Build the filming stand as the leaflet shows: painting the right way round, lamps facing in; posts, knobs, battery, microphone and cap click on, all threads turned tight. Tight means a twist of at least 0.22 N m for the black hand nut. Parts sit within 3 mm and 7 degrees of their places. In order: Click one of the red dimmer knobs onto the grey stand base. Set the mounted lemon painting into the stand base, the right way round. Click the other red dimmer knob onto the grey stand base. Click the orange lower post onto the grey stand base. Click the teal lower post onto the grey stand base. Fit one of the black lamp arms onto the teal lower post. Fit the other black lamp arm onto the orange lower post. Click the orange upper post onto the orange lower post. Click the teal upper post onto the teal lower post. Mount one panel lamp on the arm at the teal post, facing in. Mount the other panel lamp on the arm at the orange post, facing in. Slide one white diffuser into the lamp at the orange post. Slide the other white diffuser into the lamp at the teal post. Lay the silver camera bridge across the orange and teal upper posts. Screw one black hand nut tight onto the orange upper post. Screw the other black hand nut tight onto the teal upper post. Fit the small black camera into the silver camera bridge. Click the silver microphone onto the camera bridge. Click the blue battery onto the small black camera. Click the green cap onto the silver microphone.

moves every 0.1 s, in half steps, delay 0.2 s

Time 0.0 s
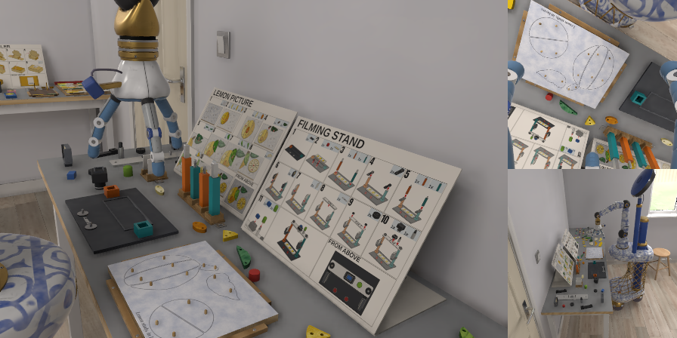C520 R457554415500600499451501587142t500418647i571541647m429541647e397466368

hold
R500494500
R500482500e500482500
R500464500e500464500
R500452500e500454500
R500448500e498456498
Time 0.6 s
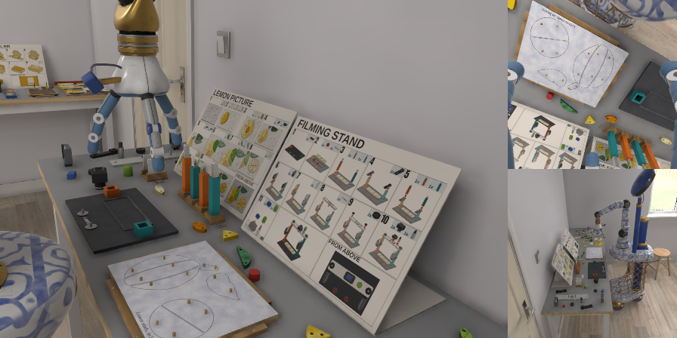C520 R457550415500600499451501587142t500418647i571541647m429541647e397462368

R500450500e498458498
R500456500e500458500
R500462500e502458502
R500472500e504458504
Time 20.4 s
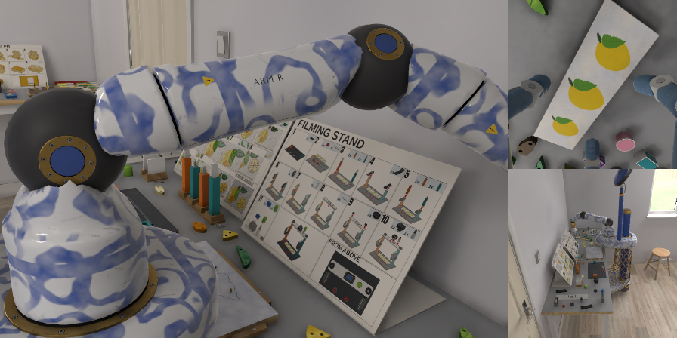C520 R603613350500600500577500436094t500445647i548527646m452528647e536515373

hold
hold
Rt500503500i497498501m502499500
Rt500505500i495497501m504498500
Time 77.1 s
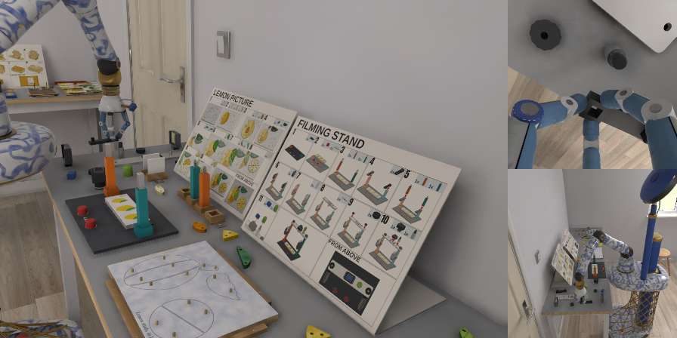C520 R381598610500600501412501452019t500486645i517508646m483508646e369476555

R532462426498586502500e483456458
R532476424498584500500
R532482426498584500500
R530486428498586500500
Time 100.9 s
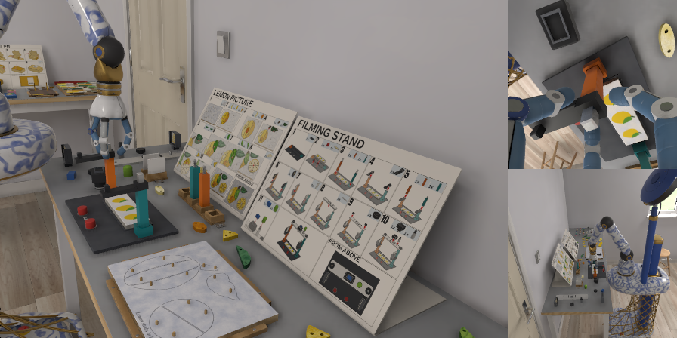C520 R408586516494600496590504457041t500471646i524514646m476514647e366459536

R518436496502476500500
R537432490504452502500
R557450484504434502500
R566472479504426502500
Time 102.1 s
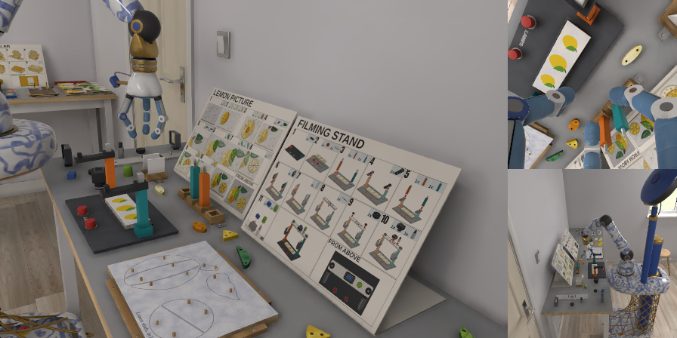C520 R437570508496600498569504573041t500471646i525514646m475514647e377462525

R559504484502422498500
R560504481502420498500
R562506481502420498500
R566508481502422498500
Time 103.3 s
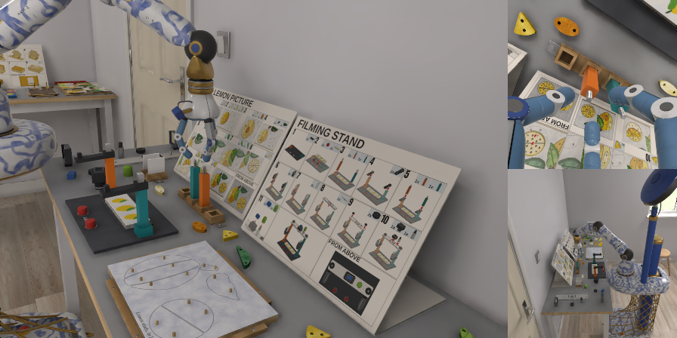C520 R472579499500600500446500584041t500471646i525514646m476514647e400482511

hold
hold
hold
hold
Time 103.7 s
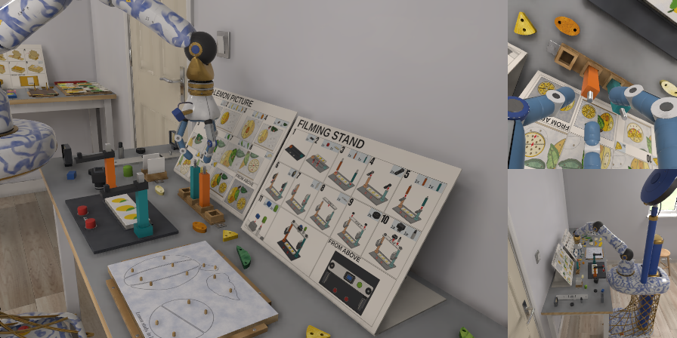C520 R471579499500600500446500584041t500471646i525514646m476514647e400482511

R498500500
hold
R498498502
hold
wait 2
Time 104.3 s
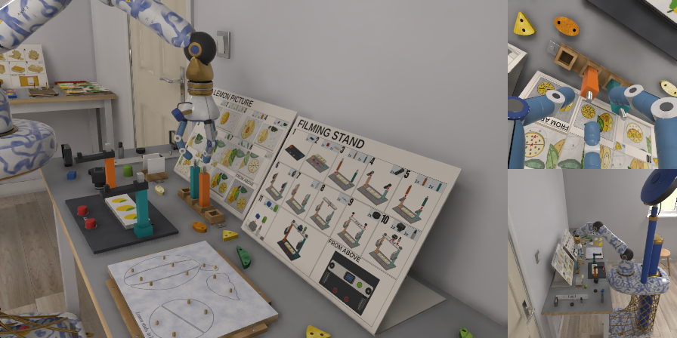C520 R471579499500600500446500584041t500471646i525514646m476514647e399482511

R508516501500502500500
R514532502
R512548503498502500500
R508554501
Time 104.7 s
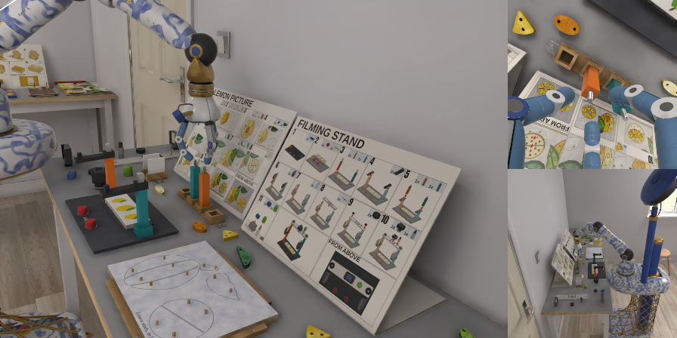C520 R473582499500600500446500584041t500471646i525514646m476514647e401485511

R502552500
R500542500
R500522500
hold
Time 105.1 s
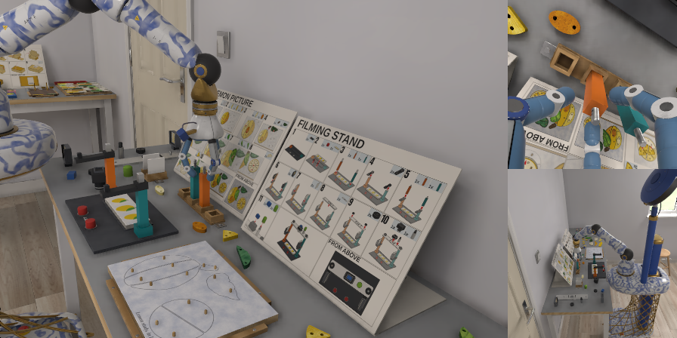C520 R474593500500600500447500585041t500471646i525514646m476514647e405490511

R500500500
hold
Rt500502500i498499500m503499500
Rt500504500i496498500m505497500
hold
Rt500504500i496498500m505497499
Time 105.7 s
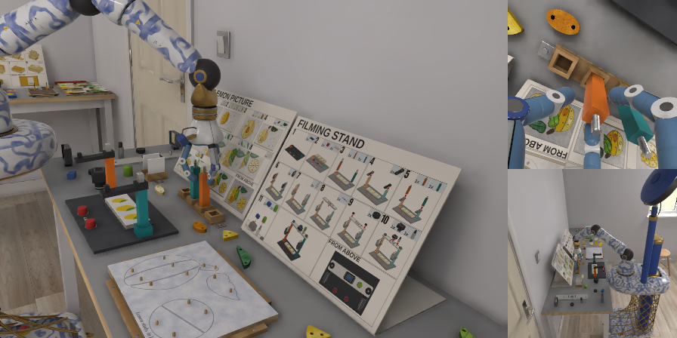C520 R474594500500600500447500585039t500472646i524514646m477514647e405491511

Rt500504500i496498500m505497499
Ri496498500m505497500
Rt500504500i496498500
Rt500504500i496498500m504498500
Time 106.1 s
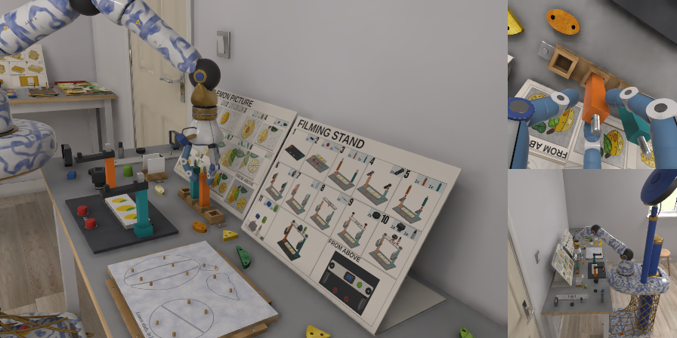C520 R474594500500600500447500585028t500477646i519511646m482510646e405491511

Ri501500500m500501500
Rt500504501i501500500m500501500
Rt500504501
Rt500504501
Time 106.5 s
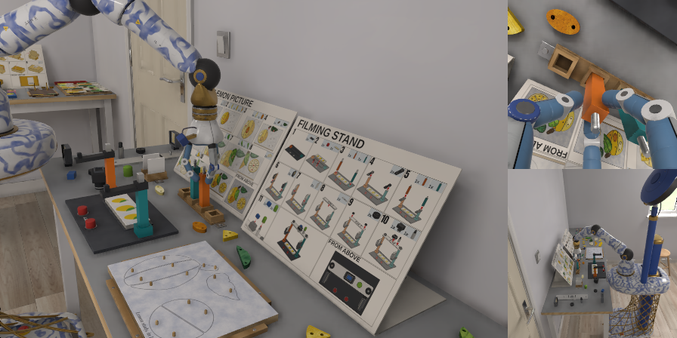C520 R474594500500600500447500585023t500481646i518510647m484509647e405490511

Rt500506500
Rt500506500
Rt500506500
Rt500502499i499500499m501499499
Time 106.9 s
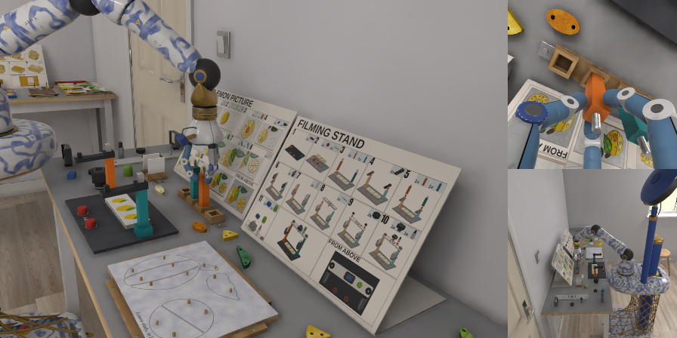C520 R474594500500600500447500585020t500487647i519510647m484510647e405491511

Rt500507496i490495495m510494495
Rt500513492i481489490m519489489
R498496500500502500500t500518489i476486486m524486485
R494476499500506500500
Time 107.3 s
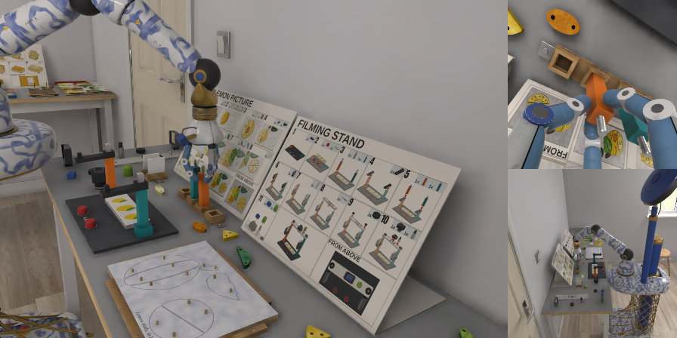C520 R474594500500600500447500585014t500491646i517509646m485508646e405491511

R484450498500514500500t500516490i478489487
R449430497500538500500m522489486
R413422499500562500500
R392418510500574500500t500515491
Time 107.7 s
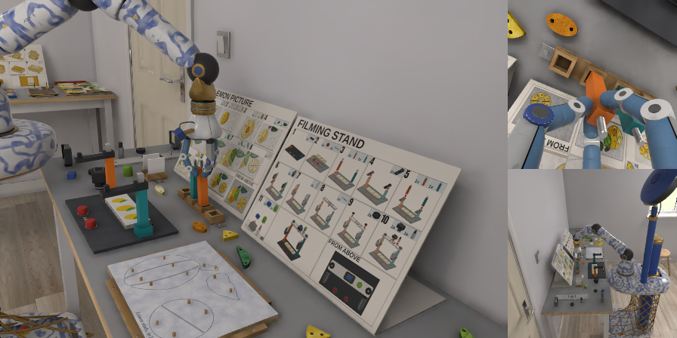C520 R471587499500600500454501589011t500493645i516508645m486507646e400482512

R386418521500578500500e400410541
R385422531500576502500
R383424537500576502500
R381428537500576502500
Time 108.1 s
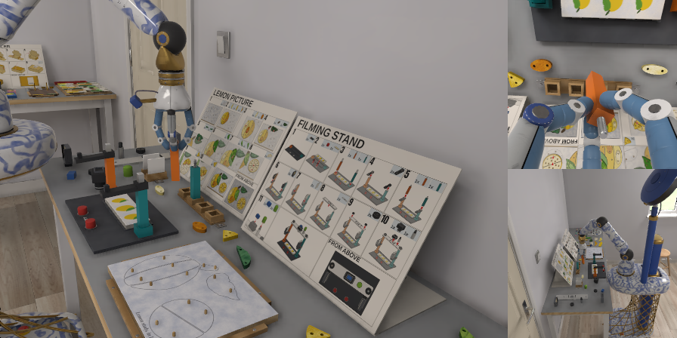C520 R449571502502600499505501600011t500493645i516508645m486507646e378463519

R382432539502576504500
R382446543502576504500
R388462542502572504500
R413486536500556504500
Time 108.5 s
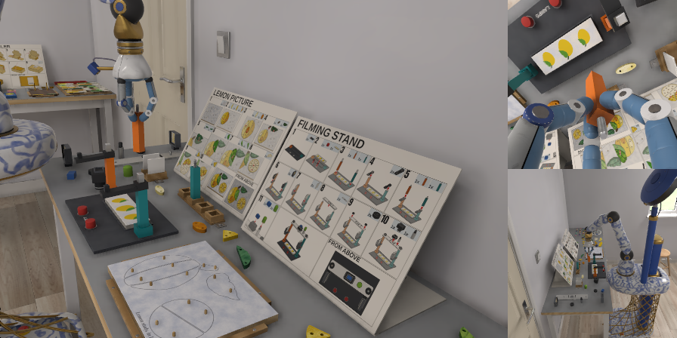C520 R424556509502600500557499582011t500493645i516508645m486507646e351450516

R444506522500538504500
R475510513
R492504505500506502500
hold
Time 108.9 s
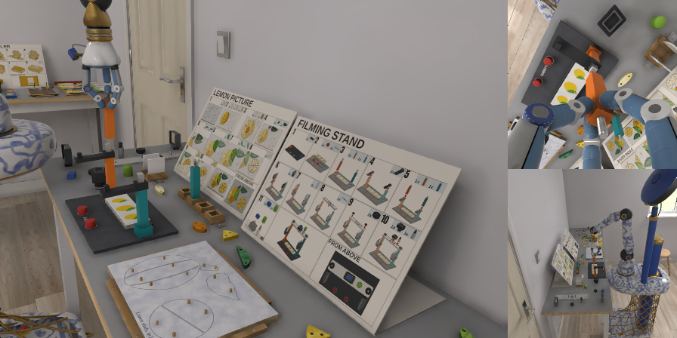C520 R407555515501600499583500556011t500493645i516508645m486507646e339448510

hold
hold
R500504496502500500500i477489486m523489485
R499508494504500498500
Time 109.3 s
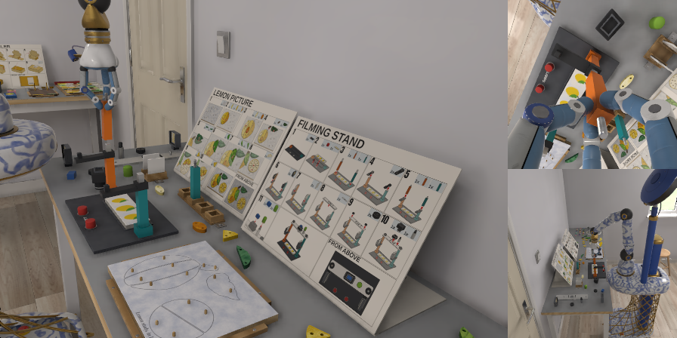C520 R407555516500600499583500556011t500493645i516508645m486507646e339448510

R497510494506500497500
R497508494506500495500
R499510494
R499510494504502498500
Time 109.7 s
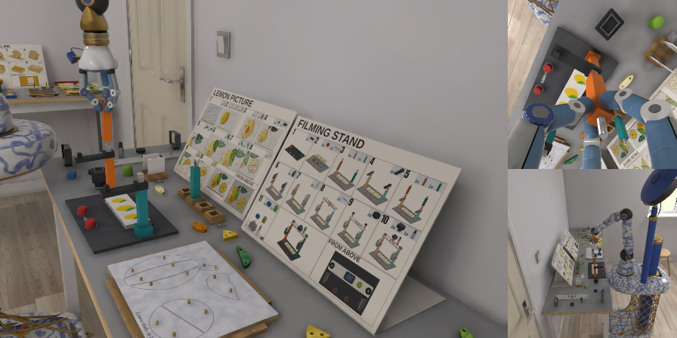C520 R407557515502600502583497556011t500493645i516508645m486507646e339448509

R500508498
R500506498
R500506500
R500506500
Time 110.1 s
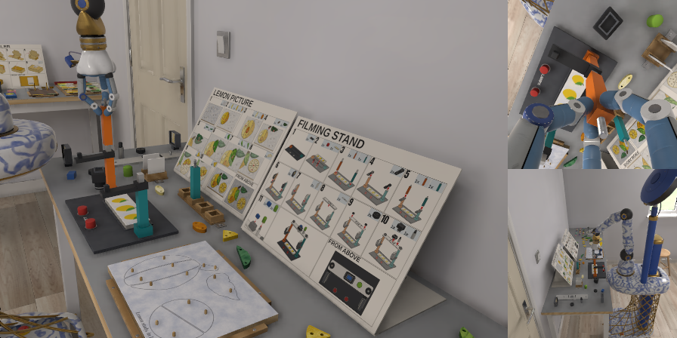C520 R407559514503600504584495555011t500493645i516508645m486507646e340448510

R500508500
R500510500
R500512500
R500510500500500498500
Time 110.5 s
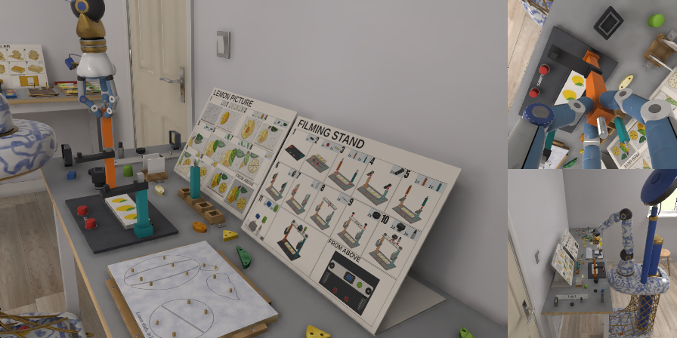C520 R407560514503600504584495555011t500493645i516508645m486507646e341449510

R500510498
R500510500
R500512500
R500514500t500514492
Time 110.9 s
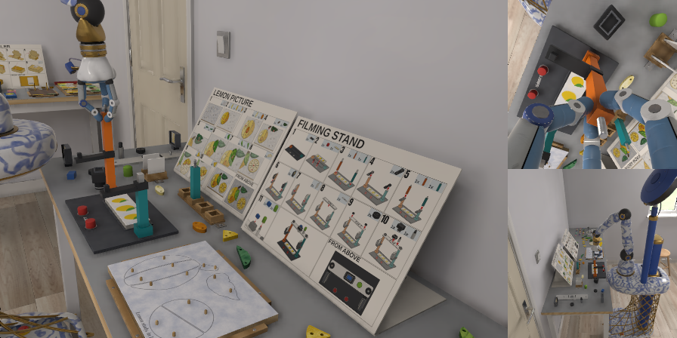C520 R407563514504600504583494555011t500493645i516508645m486507646e342449511

R500518498
R500520500
Rt500515491i478488487m522488486
hold
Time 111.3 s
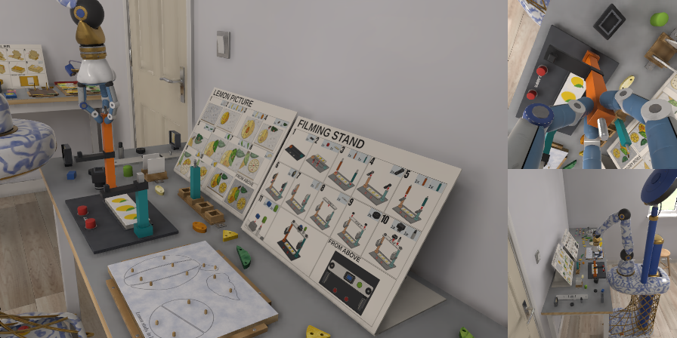C520 R407563514505600505583494555011t500493644i516508645m487508645e343449512

R502500500
hold
hold
hold
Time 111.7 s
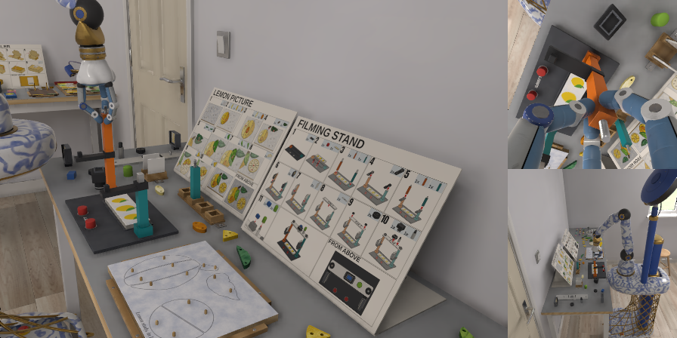C520 R407563514504600505583494555010t500494644i517507645m487507645e342449511

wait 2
R500502500t500510494i483492491m516492491
R500500500t500503499i495498498m505497498
Rt500499500i501500500m499500500
Rt500499500i501500500m499500500
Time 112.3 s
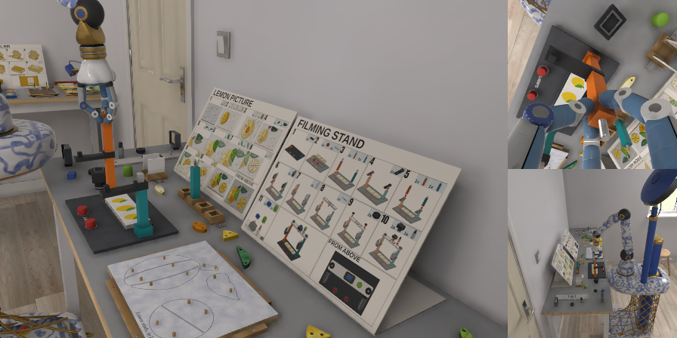C520 R407563514504600504584494555010t500494644i517507645m486507645e342449511

R500500500t500498500i501501500m499501500
R500496500t500498500i501501500m498501500
R500476502t500490500i505504500m494504500
R502452502500498500500t500481501i511509500m490507500
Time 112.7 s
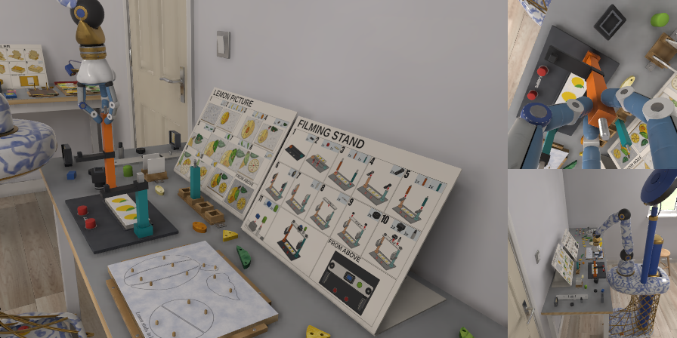C520 R407563514504600504584494555016t500491645i520508646m484508646e342449511

R514426500500490500500i509508501m492506501
R534420498498478500500t500489502i505505501
R572456496496454500500t500496501i500501501
R604504493496432500500i497499500
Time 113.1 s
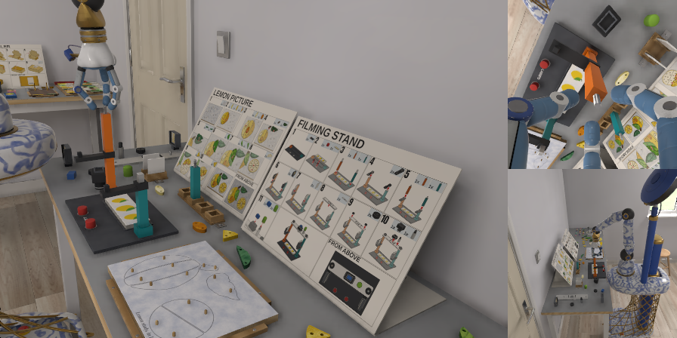C520 R410549514504600504579494561042t500473646i528516646m476514646e337448508

R616538493494420501500t500499500i497498500
R606548492494416499500
R594550492496418498500
R594550492496418498500
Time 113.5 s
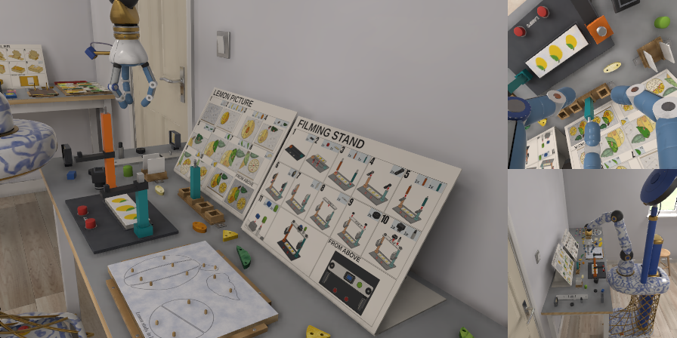C520 R431554513501600502536497593042t500471647i526515647m475514647e360454520

R596554494498418498500
R598558493498416498500
R600564493498420498500
R596570494498430498500
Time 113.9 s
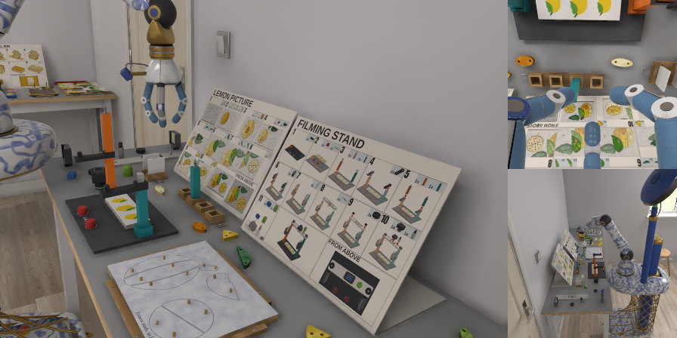C520 R451564512499600501478499598042t500471646i525514647m475514647e381465522

R564568495500456498500
R530558497500480498500e538540500
R510534499
hold
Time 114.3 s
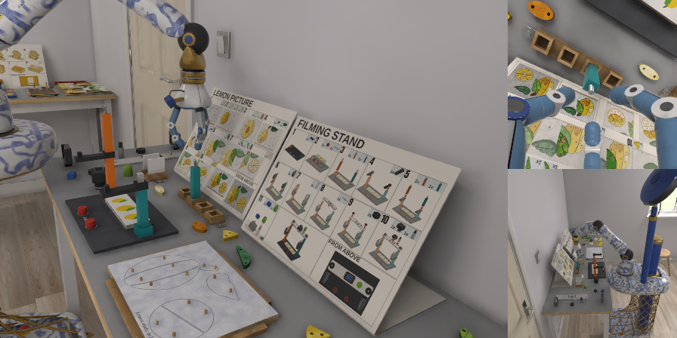C520 R465578511499600500446499584041t500471646i525514647m475514647e395478520

hold
hold
R500516502500502498500
R500534504
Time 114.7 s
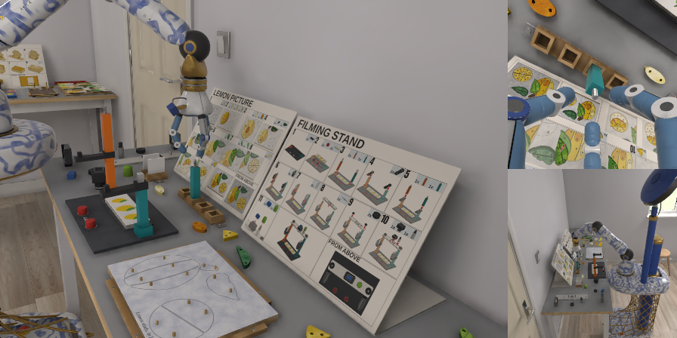C520 R466579511500600500446500584041t500471646i525514647m475514647e396478521

R500550502500502500500
R500554502
R500550500
R500538500
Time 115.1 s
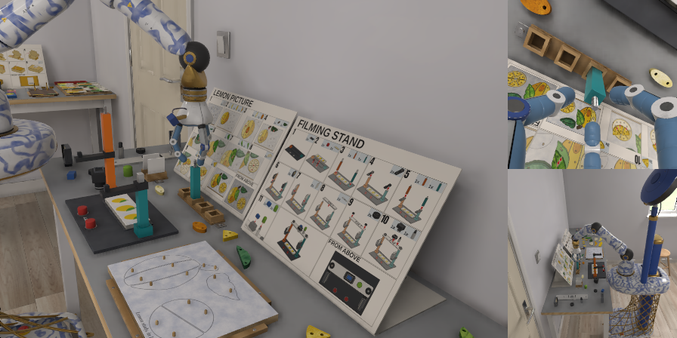C520 R466589512500600500447500585041t500471646i525514647m475514647e399483521

R500520500
R500508500
hold
hold
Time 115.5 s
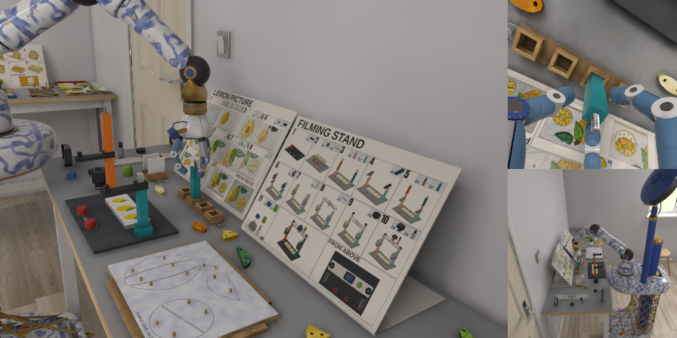C520 R466594512500600500447500585041t500471646i525514647m475514647e401485521

Rt500503500i497499500m502499500
Rt500505500i495498500m504498500
hold
Rt500505500i495497500m504498500
Rt500505500i496497500m504497500
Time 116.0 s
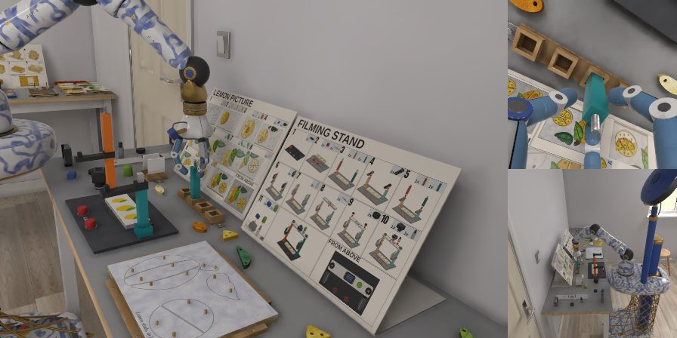C520 R466594512500600500447500585034t500475646i522513647m478513647e401485521

Rt500505500i496497500m504497500
Rt500505500i495497500m504497500
Rt500505500i495497500m504498500
Rt500505500i495497500m505498500
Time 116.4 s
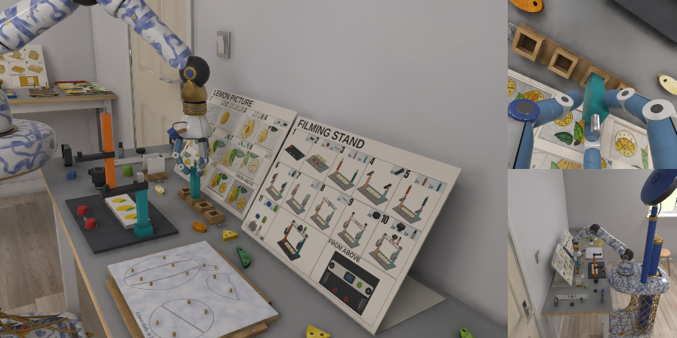C520 R466594512500600500447500585023t500481646i517510647m482510647e401485521

Rt500505500i500500499m500501500
Rt500505500i500501499m500501499
Rt500501499i496498498m504499498
Rt500506497i486492494m514492494
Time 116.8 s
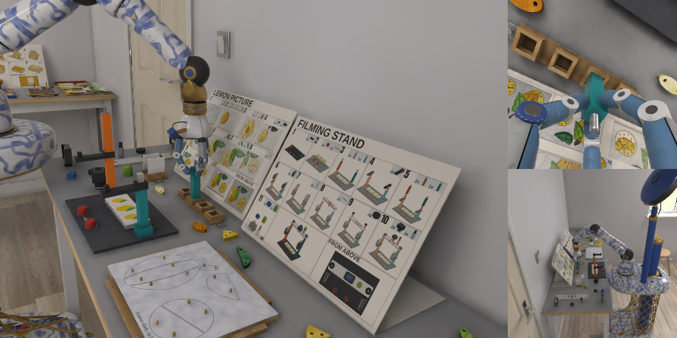C520 R466594512500600500447500585019t500487647i517509647m482510647e401485521

Rt500512493i477487488m522487488
R500496500t500517490i473486483m526485484
R500476500m525488484
R498452496t500517490i474489484
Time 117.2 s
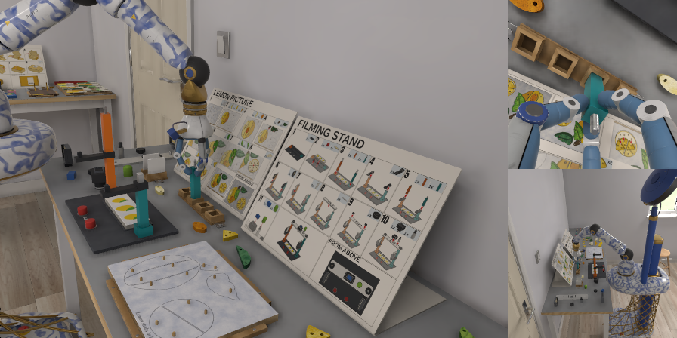C520 R466594512500600500447500585014t500487646i514506647m484507646e401485521

R490426481
R480408460e460448484
R469408435502500500500e455446475
R461418420
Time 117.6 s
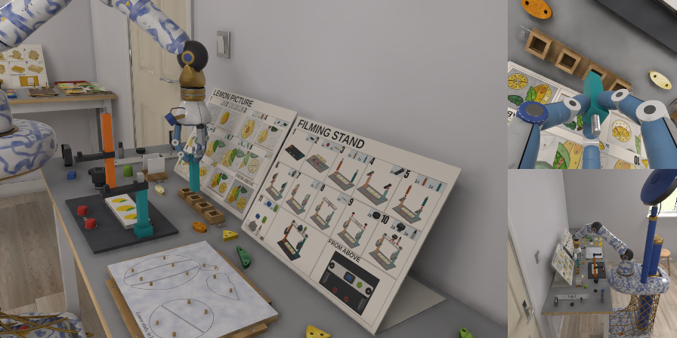C520 R464580507500600500447501585014t500488645i514506646m484507646e395477519

R454428406500498500500
R451436401
R451440399
R450440397500498502500
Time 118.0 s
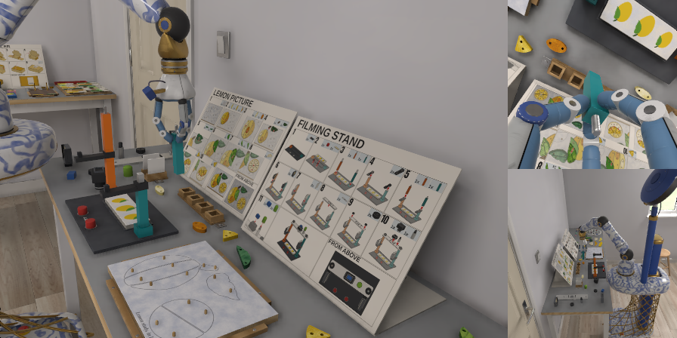C520 R455564489502600500446500584014t500488645i514506646m485507646e385467511

R451448401
R454460410
R467486433
R479510458t500516491m526489484
